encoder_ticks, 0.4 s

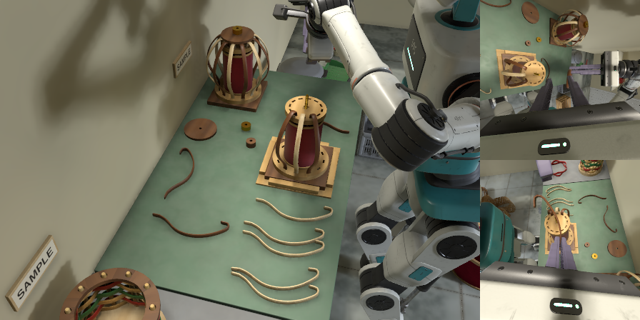R joints 115 63 -93 117 -51 69 -17, 381 -119 315, 2 61 -79, 95 -26 -18, 4. L joints 122 47 -91 113 -48 61 -107, 378 17 389, 6 -67 -74, 8 -73 67, 40. Torso joints 365. Base. Camera 412 1019 958, 10 -73 -68, -99 -13 -1
3351,2766,986,3380,1471,2837,1853,4,3442,2587,1010,3336,1499,2741,826,40,365,0,0,2048

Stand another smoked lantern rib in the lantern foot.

3298,2711,1034,3373,1490,2759,1720,0,3404,2568,1018,3352,1476,2685,792,40,365,0,0,2048
